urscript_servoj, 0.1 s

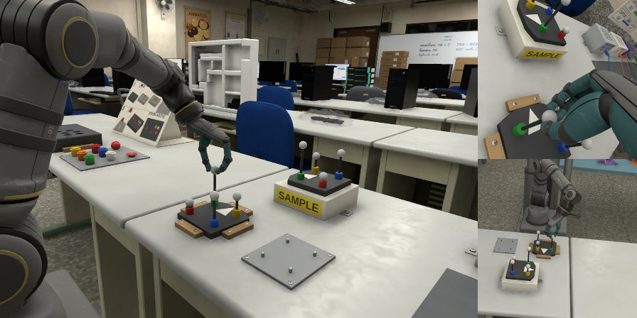R joints 9 14 41 96 -47 77 102, 475 100 108, 0 2 -100, 54 -84 -2, 11, tips 12 27 104, 18 52 105, 3 50 104. Torso joints 326. Base. Camera 34 -434 326, 67 69 -28, 72 -69 2
servoj([0.1524, 0.2488, 0.7198, 1.6780, -0.8167, 1.3478, 1.7770])
rq_move(219)
set_thumb([0.012, 0.027, 0.104])
set_index([0.018, 0.052, 0.105])
set_middle([0.003, 0.050, 0.104])
set_torso([0.326])
set_base([0.000, 0.000, 0.0000])

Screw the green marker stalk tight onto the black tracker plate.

servoj([-0.0298, 0.5078, 0.6190, 1.3442, -0.7976, 1.7802, 2.2266])
rq_move(255)
set_thumb([0.016, 0.039, 0.101])
set_index([0.017, 0.044, 0.102])
set_middle([0.003, 0.047, 0.103])
